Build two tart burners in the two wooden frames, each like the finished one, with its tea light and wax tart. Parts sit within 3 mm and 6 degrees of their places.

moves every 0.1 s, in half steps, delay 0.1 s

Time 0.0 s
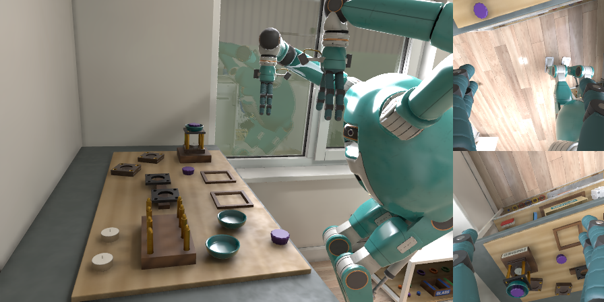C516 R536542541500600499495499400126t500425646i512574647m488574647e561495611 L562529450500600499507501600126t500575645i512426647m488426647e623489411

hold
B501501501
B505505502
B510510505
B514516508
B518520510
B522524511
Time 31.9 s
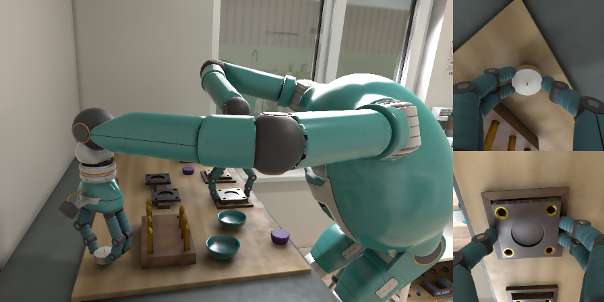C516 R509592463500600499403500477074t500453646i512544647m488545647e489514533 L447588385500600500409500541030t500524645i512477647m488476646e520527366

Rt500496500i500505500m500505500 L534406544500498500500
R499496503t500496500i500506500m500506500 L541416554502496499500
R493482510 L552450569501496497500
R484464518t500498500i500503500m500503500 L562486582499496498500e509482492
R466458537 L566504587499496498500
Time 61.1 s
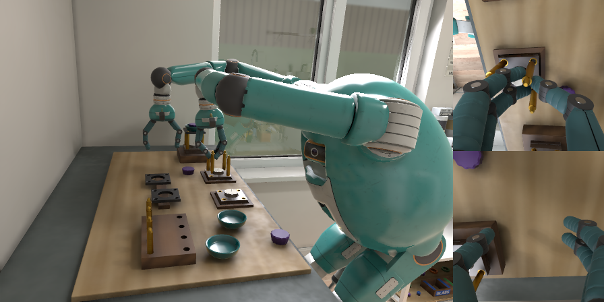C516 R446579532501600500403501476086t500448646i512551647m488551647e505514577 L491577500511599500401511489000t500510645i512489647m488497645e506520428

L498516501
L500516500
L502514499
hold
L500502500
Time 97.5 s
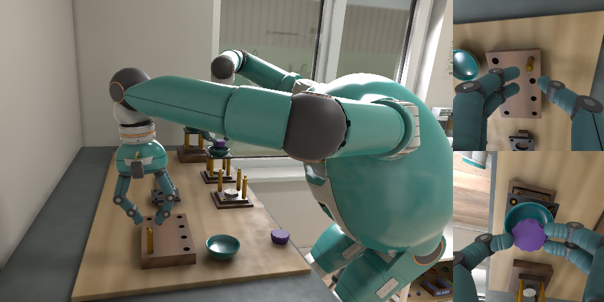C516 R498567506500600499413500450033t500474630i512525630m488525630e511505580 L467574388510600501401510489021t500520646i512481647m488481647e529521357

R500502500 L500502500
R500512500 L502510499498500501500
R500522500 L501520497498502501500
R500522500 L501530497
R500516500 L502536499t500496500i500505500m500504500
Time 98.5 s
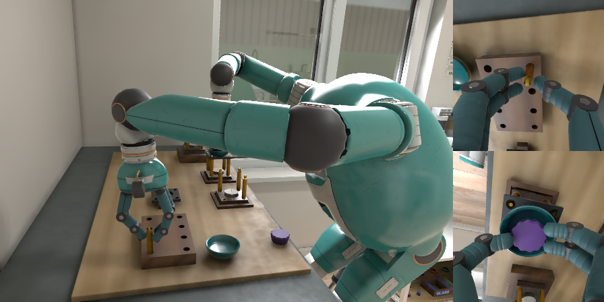C516 R497572506500600499413500450033t500474630i512525630m488525630e510507580 L467583388509600500401509490011t500515646i512487647m488486647e529525356

Lt500499500i500502499m500505500
Li500501499m500505500
Lm500505500
Lt500496498i500504498m500501499
Lt500493497i500507497m500502498
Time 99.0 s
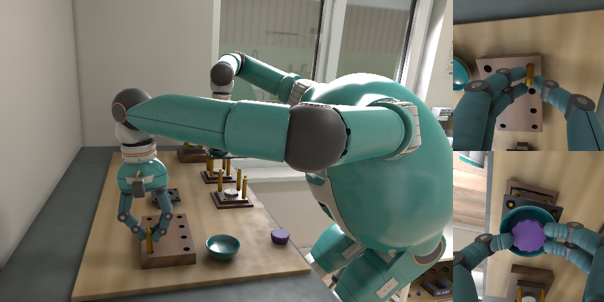C516 R497572506500600499413500450033t500474630i512525630m488525630e510507580 L467583388509600500401509490005t500513646i512489647m488493647e529525356

Ri500499500m500499500 L500496500t500491497i500508497m500502498
Rt500501500 L500476500
Rt500499500i500501500m500501500 L501450502t500494498
Rt500497500i500502500m500502500 L503426507i500509497
Rt500496500i500504500m500504500 L508418518
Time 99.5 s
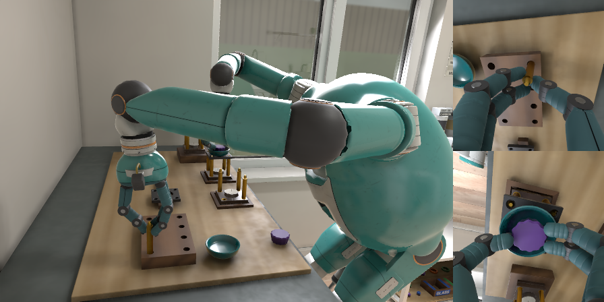C516 R497572506500600499413500450034t500474630i512525631m488525630e510507580 L467576388509600500401509490001t500510645i512489647m488496645e529521357

Rt500495500i500505500m500505500 L523450549
L542490580e498488505
L549510597e494496507
R501498502 L550510600e485500515
R502484505500502500500 L551510602e479500522
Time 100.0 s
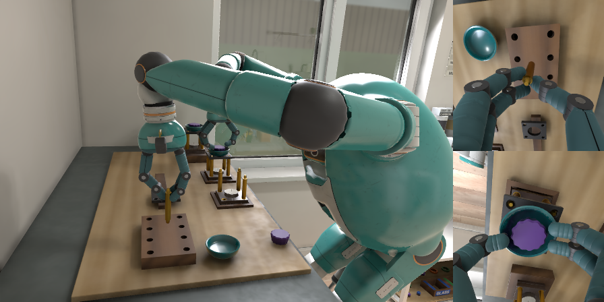C516 R497572506500600499413500450044t500469630i512530631m488530630e510507580 L475568403509600500401509490001t500510645i512489647m488496645e529518358

R501470508t500498500i500502500m500502500 L550510600
R500466511 L550510598
R500472511 L550512598500498500500
R501484506 L550512598
L550512598
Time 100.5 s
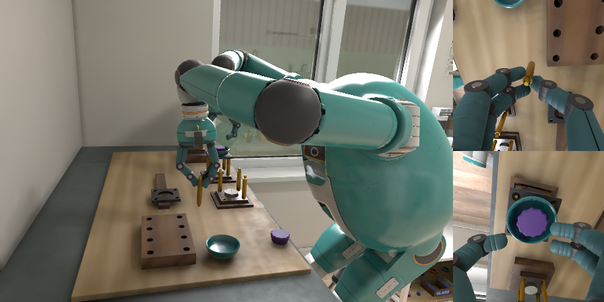C516 R498565509500600499413500451048t500467630i512532631m488532630e513504582 L490571433509600500401509489001t500510645i512489647m488496645e519518369

L549512597
L546512589
L533516566e476500545
L519518540
L510512518
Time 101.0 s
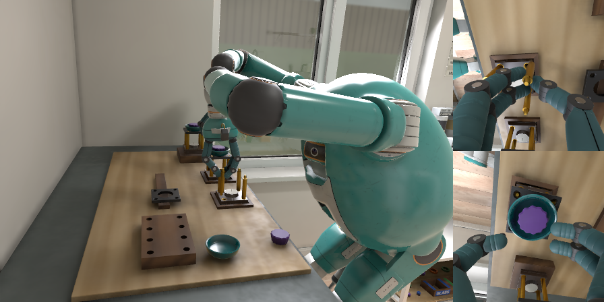C516 R498565509500600499413500451048t500467630i512532631m488532630e513504582 L501574454509600500401509489001t500510645i512489647m488496645e512519381

hold
hold
hold
hold
L498504501499500498500
L496508502498500496500
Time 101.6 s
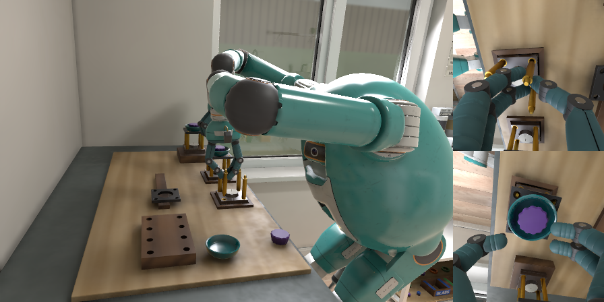C516 R498565509500600499413500451048t500467630i512532631m488532630e513504582 L503576456509600500401509489001t500510645i512489647m488496645e512519383

L499512503498500496500
L500516500
L500516500
L500514500
hold
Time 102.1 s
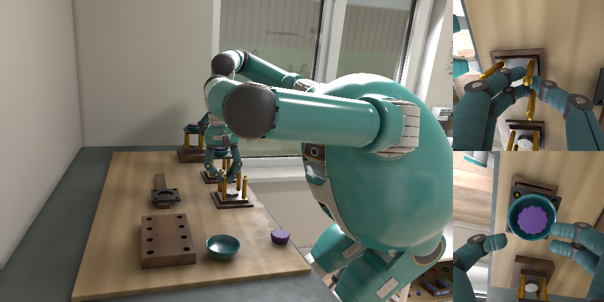C516 R498565509500600499413500451048t500467630i512532631m488532630e513504582 L502580456511599500401511489001t500510645i512489647m488496645e511522384

hold
hold
Lt500498499i500505498
Lt500499500i500501500
Lt500501500i500498500m500498500
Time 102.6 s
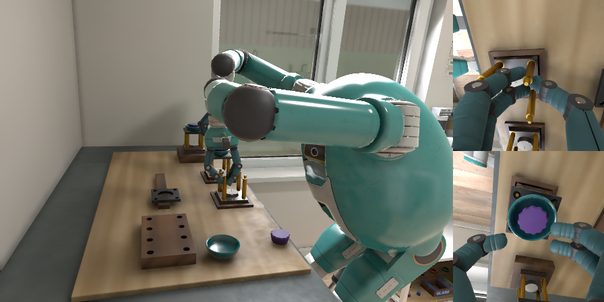C516 R498565509500600499413500451048t500467630i512532631m488532630e513504582 L502580456511599500401511489002t500511646i512489648m488496645e511522384

Lt500503500i500497500m500497500
Lt500504499i500496499m500495500
L500498500t500508500i500493499m500490501
L500480500m500489501
L498460501t500503500i500498499m500493501
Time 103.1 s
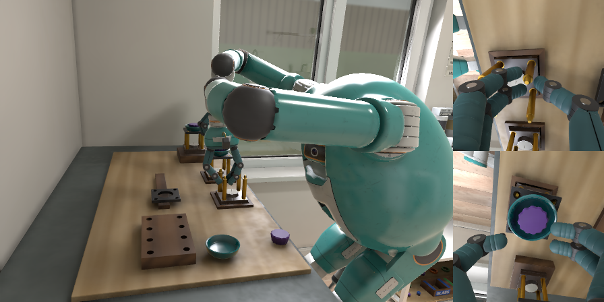C516 R498565509500600499413500451048t500467630i512532631m488532630e513504582 L502580456511599500401511489014t500517645i512483647m488489645e511522384

L496438500t500509500i500492500m500488501
L487432499498500501500t500516500i500485500m500482501
L455456502499496503500t500524500i500477500m500475501
L421490504501494506500t500527500i500473500m500472500
L408520503501492506500t500520500i500479500m500478500
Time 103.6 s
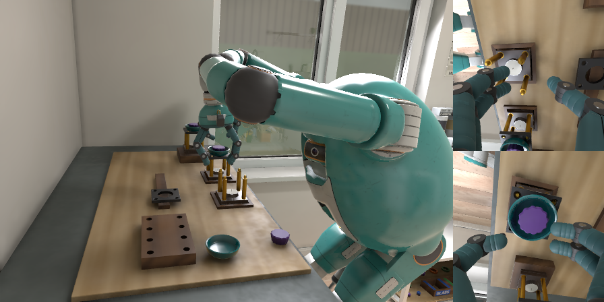C516 R498565509500600499413500451048t500467630i512532631m488532630e513504582 L493567457509600500401508486062t500541646i512461647m488462647e511515386

L412536503499492507500
L418548503499492507500
L420556502500492509500
L425556502501494508500
L434550503501494506500
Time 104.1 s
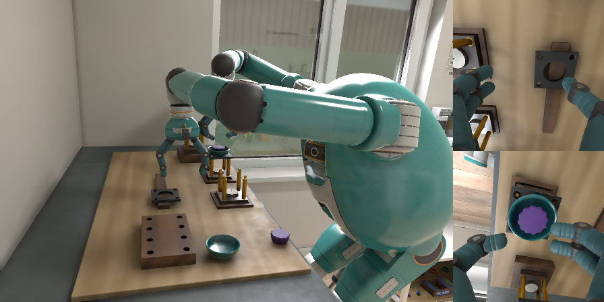C516 R498565509500600499413500451048t500467630i512532631m488532630e513504582 L470579458503600500402503480087t500552646i512448647m488448647e507523394

L451540502
L470528500500498504500
L485514500
hold
hold
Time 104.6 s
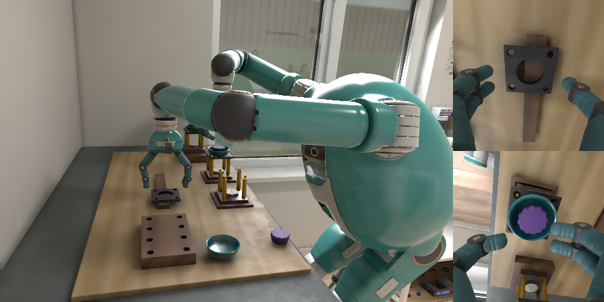C516 R498565509500600499413500451048t500467630i512532631m488532630e513504582 L462586458500600500403500478087t500552646i512448647m488448647e506526398

hold
L500516500
L499532498501498502500
L500536500
L500530500t500495500i500503500m500504500
L500520500t500487500i500511500m500511500
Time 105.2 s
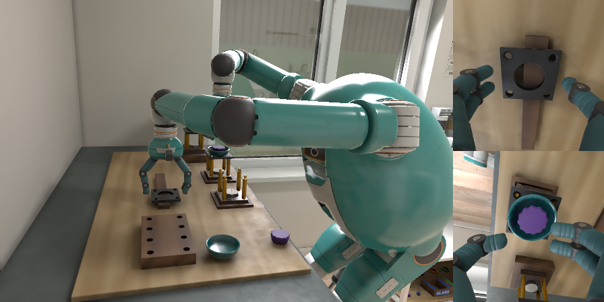C516 R498565509500600499413500451048t500467630i512532631m488532630e513504582 L462591458500600500403500477087t500552646i512448647m488448647e506529397

L500512500m500512500
Li500511500m500511500
Lt500504500i500499500m500501500
Lt500500499i500501500m500502500
Lt500497500i500501500m500502500
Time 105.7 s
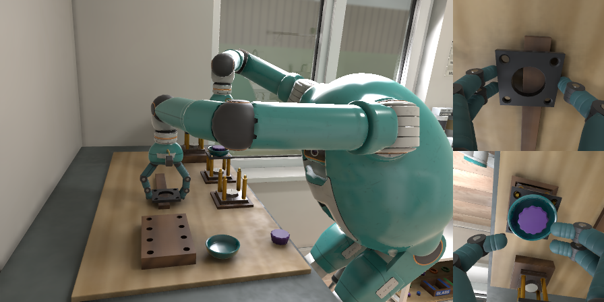C516 R498565509500600499413500451048t500467630i512532631m488532630e513504582 L462594458499600500403499477074t500547646i512455647m488456647e506530397

Lt500493499i500505499m500505499
Lt500493500i500506500
L502498499m500506500
L512484501t500493500i500506500
L523464503
L539446505e504462485
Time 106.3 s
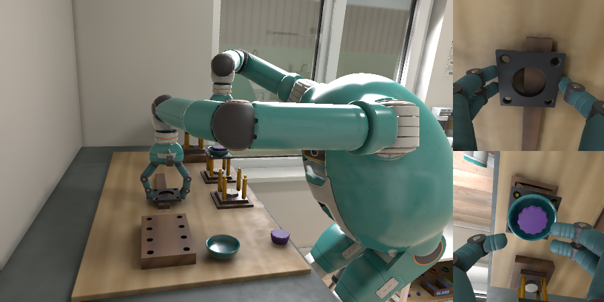C516 R498565509500600499413500451048t500467630i512532631m488532630e513504582 L464592458499600500403500477072t500546646i512456647m488457647e506528396

L553436507
L562428508
L565426509
L567428508497500499500
L569436509
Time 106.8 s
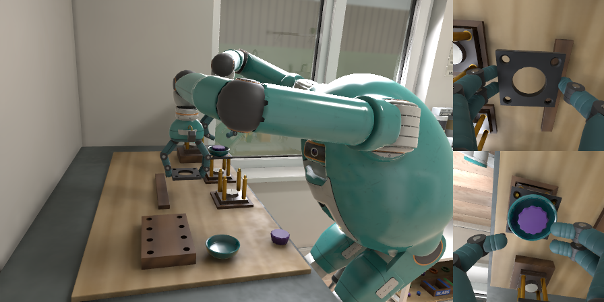C516 R498565509500600499413500451048t500467630i512532631m488532630e513505582 L477576460499600500403499477072t500546646i512456647m488457647e508519391

L579464511
L587498510
L585516511
L578520509
L560520507
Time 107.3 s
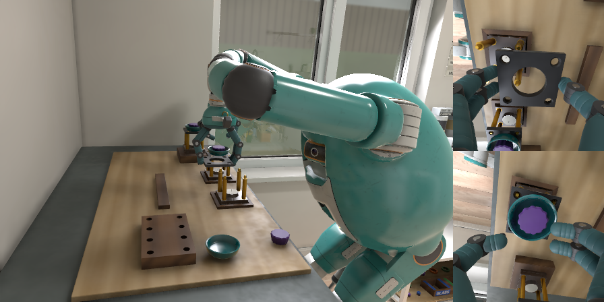C516 R498565509500600499413500451048t500467630i512532631m488532630e513505582 L499569462499600499403499477072t500546646i512456647m488457647e510514389

L537516506
L517508504
hold
hold
L500500500
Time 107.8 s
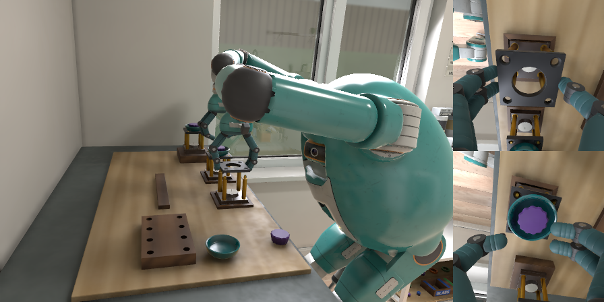C516 R498565509500600499413500451048t500467630i512532631m488532630e513505582 L508572463500600499403500477072t500546646i512456647m488457647e510515389

hold
L500506500
L501510502502502499500
L501516502
L500518500
L500516500
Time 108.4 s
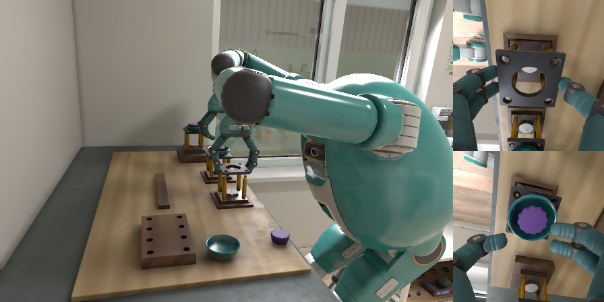C516 R498565509500600499413500451048t500467630i512532631m488532630e513505582 L508574463500600500403500478072t500546646i512456647m488457647e510516389

L500512500
hold
hold
hold
L500500500t500496500i500503500m500503500
Lt500499500i500500501m500500501
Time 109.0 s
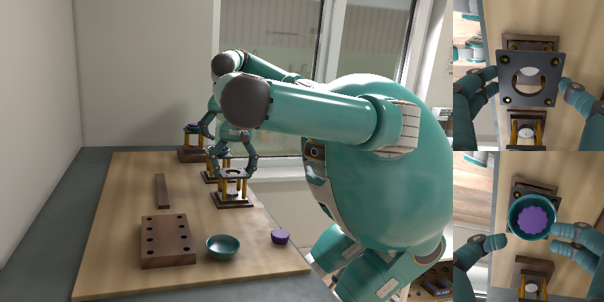C516 R498565509500600499413500451048t500467630i512532631m488532630e513505582 L508577463500600500403500478072t500546646i512456647m488457647e509518389

Lt500502500i500498500m500498500
Lt500503500i500497500m500497500
Lt500504500i500496500m500496500
L500496500t500505500i500495500m500494500
L499478498
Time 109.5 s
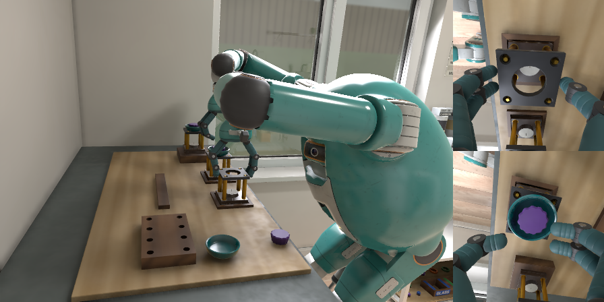C516 R498565509500600499413500451048t500467630i512532631m488532630e513505582 L509577463500600500403500478079t500549646i512453647m488453647e509518389

L498460490500504500500t500502500i500497499
L498454460500512500500m500499499e521472463
L494464426500520500500t500497500i500502500m500503500e534480433
L492488407500526500500t500495500i500501500m500501500e542500416
L491512399499528498500t500492500i500504500m500503500e548514411
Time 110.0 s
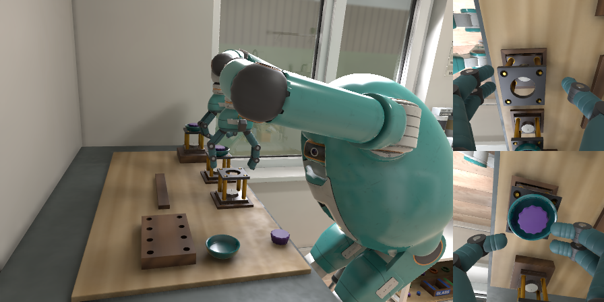C516 R498565509500600499413500451048t500467630i512532631m488532630e513504582 L507568450500600500400500491082t500550646i512451647m488451647e516514376

L493526398499528498500t500500499i500500499m500500499
L493526398500528500500t500498500i500503500m500503500
L491524399500528500500t500502500i500501500m500501500
L491526399500528500500t500502500i500501500
L492528401500528500500t500502500
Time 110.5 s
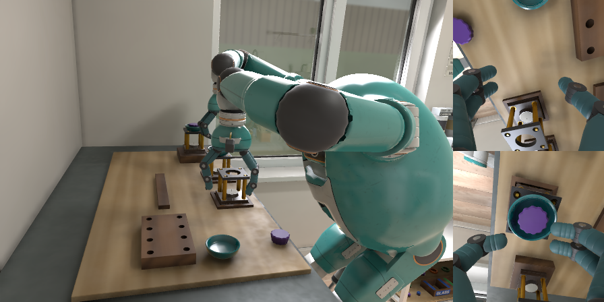C516 R498565509500600499413500451048t500467630i512532631m488532630e513505583 L505575422501600501401501517078t500548646i512453647m488453647e533519353

L492526401498528501500i500499500
L492528407498528501500e567498458
L494530415500526500500
L495530439500518500500
L497526462500510500500
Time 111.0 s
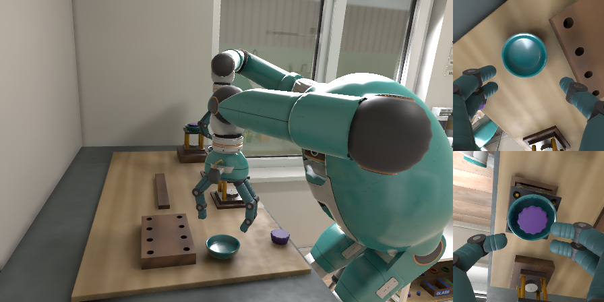C516 R498565509500600499413500451048t500467630i512532631m488532630e513504582 L503582401501600501407500538079t500549645i512452647m488453647e548520343

L497514484
hold
L500500500
hold
L500502500
L503516501498500501500
L505530502
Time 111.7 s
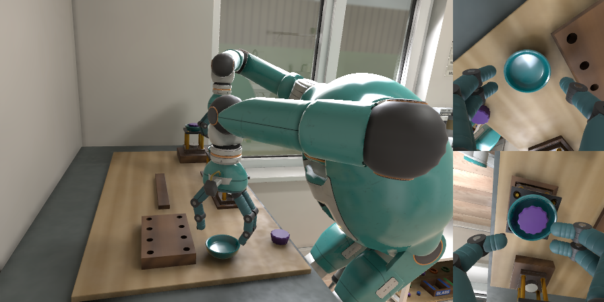C516 R498565509500600499413500451048t500467630i512532631m488532630e513504582 L502585397500600500409500540079t500549645i512452647m488453647e551520341

L504534500498502501500
L502530499t500496500i500504500m500504500
L500520500t500488500i500512500m500512500
L500512500i500512500
Lt500491500i500511500m500511500
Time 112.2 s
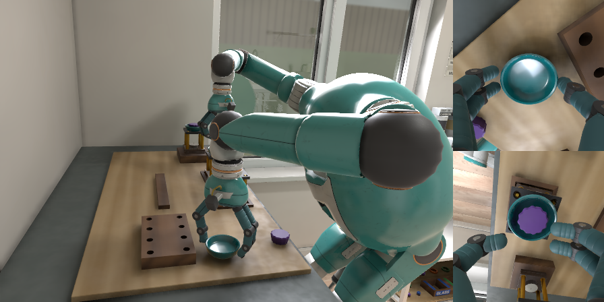C516 R498565509500600499413500451048t500467630i512532631m488532630e513504582 L503592397500600499409500541067t500543646i512458647m488459647e551523341

L500502500t500500499i500499500m500500499
Lt500496500i500501500m500502500
Lt500494499i500502499m500503499
Lt500492500i500505500m500506500
Li500506499
L501496502m500507500
L501480506
L502462519t500493499
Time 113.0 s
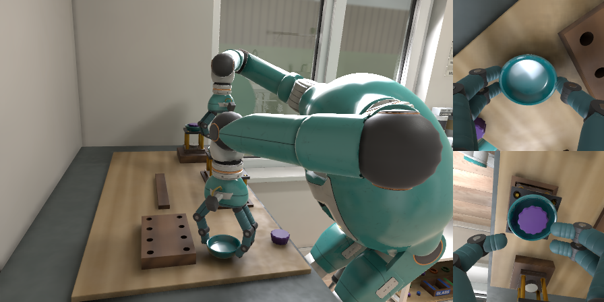C516 R498565509500600499413500451048t500467630i512532631m488532630e513504582 L503592398500600499409500541064t500541646i512460646m488460647e551524341

L503454547
Re500502500 L507456576e447490530
L507458591e434492540
L507456595e429492546
L509456594e428488555
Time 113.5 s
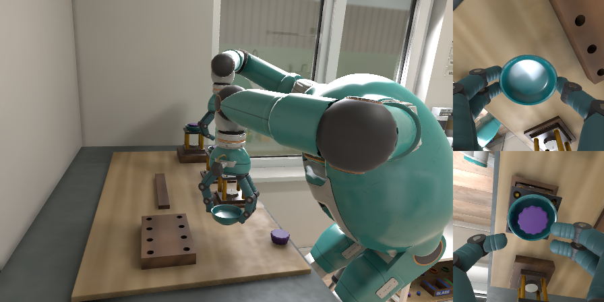C516 R498565509500600499413500451048t500467630i512532631m488532630e513504582 L505579417500600499409500541063t500541645i512460646m488460647e537521350

L508458593e431484561
Re500502500 L509458594e434482568
L507458595e439476575
L507460595
L509464594
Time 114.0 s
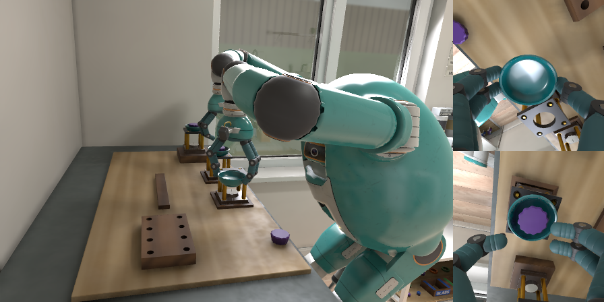C516 R498565509500600500413500451048t500467630i512532631m488532630e513504582 L507569440500600499409500541063t500541645i512460646m488460647e522516365

L508484593
L507502586503498501500
L505512567
L503514542
L502510519
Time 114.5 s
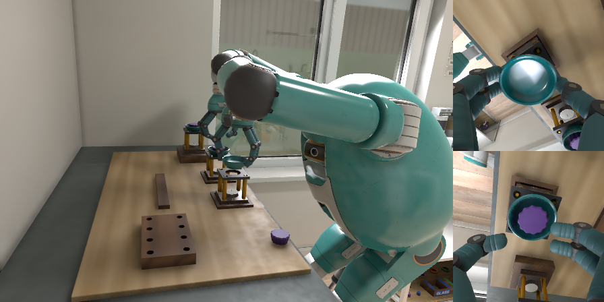C516 R498565509500600499413500451048t500467630i512532631m488532630e513504582 L509567462500600500408500540063t500541645i512460646m488460647e511514387

hold
hold
hold
L496506500
L493512499
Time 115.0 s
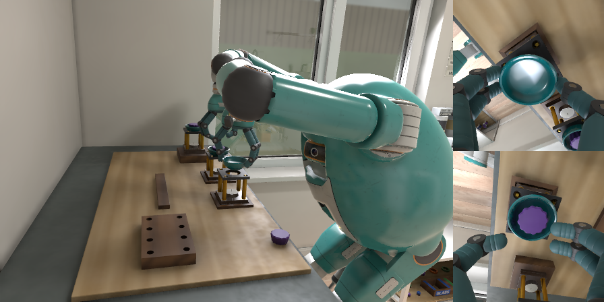C516 R498565509500600499413500451048t500467630i512532631m488532630e513504582 L509568463500600500408500540063t500541645i512460646m488460647e510515389

L495516498
L497516499
L500514500
L500510500
L500506500
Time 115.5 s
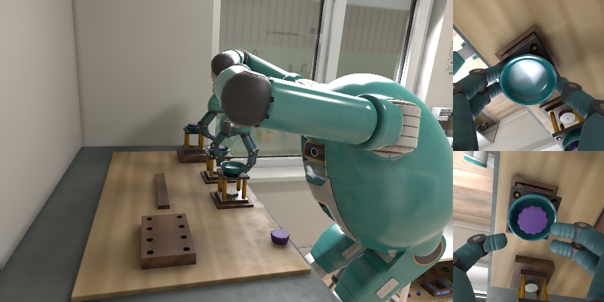C516 R498565509500600499413500451048t500467630i512532631m488532630e513504582 L508572463500600500408500540063t500541645i512460646m488460647e510517389

hold
hold
hold
L500500500499500498500t500496500i500502500m500503500
Lt500499500i500500501m500501500
Lt500502500i500498500m500498500
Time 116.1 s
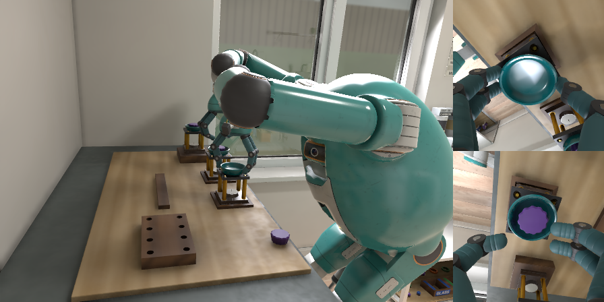C516 R498565509500600499413500451048t500467630i512532631m488532630e513504582 L508573463500600500408501540064t500541646i512460647m488460647e510518389

Lt500503500i500497500m500497500
Lt500504500i500496500m500496500
L500496500t500506500i500495500m500495500
L497478497t500504500
R501500497 L491462489t500503500i500496500m500496500
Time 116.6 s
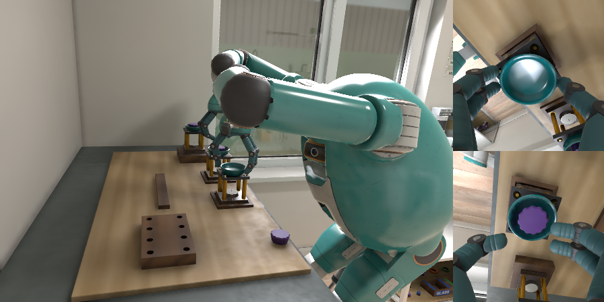C516 R498565509500600499413500451048t500467630i512532631m488532630e513504582 L508572463501600500409501540074t500547646i512455647m488455647e510517389

R507494482 L474456466t500507500i500492500m500492500
R515488460 L457456440i500493500
R524492435e463484444 L446456427502500499500
R531500417e453482422 L443458424
R536506408e452482410 L443460424
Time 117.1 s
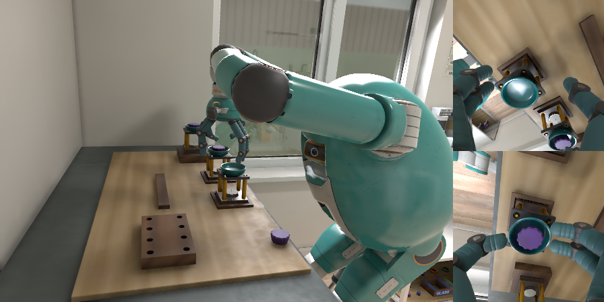C516 R502564499500600500413500451048t500467630i512532631m488532630e508503576 L498560450501600501408500540089t500554646i512448647m488447647e514513380

R536508403 L444460426
R538506403 L445464428
R538506403 L449474433
R537506405e480488393 L462488449
R536508403e488488392 L474500466
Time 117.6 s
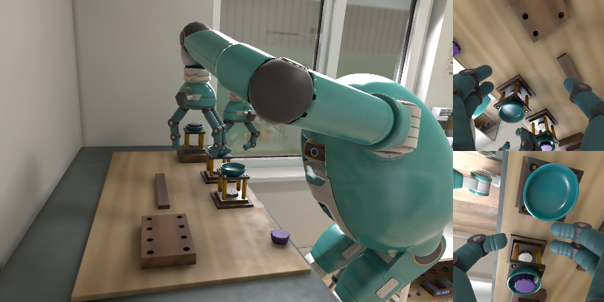C516 R513566470501600500413501451048t500467630i512532631m488532630e495498543 L483551430501600500408501540090t500554646i512447647m488447647e521511369

R537508405 L486504484
R537512405
R536520408
R535532410
R535540410e517516403
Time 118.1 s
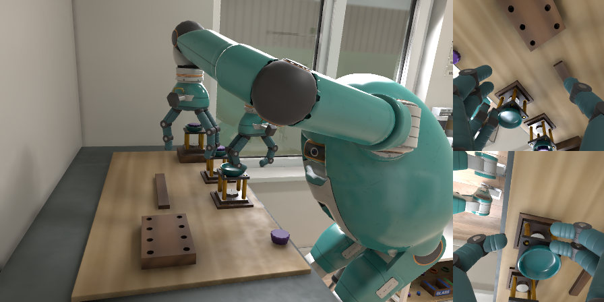C516 R522569447501600500413501451048t500467630i512532631m488532630e495499519 L481552428501600500408501540090t500554646i512447647m488447647e521512369

R535540410
R534538413498502501500
R534540413
R533540416
R530536424
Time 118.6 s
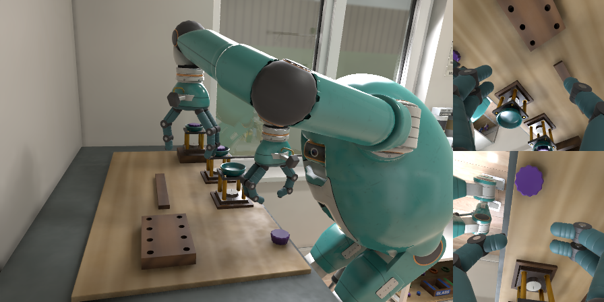C516 R531580423501600500412501452048t500467630i512532631m488532630e501505493 L481552428500600500408500540090t500554646i512447647m488447647e521512369

R522530445e529520450
R514524468e521512467
R506514484
hold
hold
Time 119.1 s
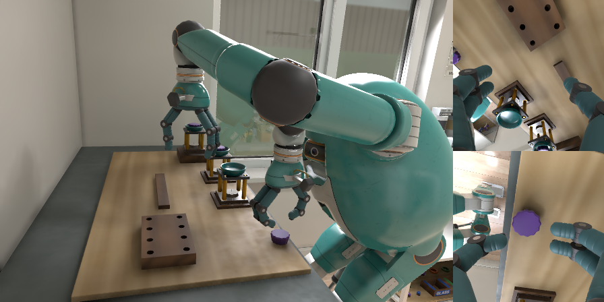C516 R535587412501600500412501452048t500467630i512532631m488532630e508511480 L481552428500600500408500540090t500554646i512447647m488447647e521512369

hold
hold
hold
R503518501500498500500
R507536501
R507538501
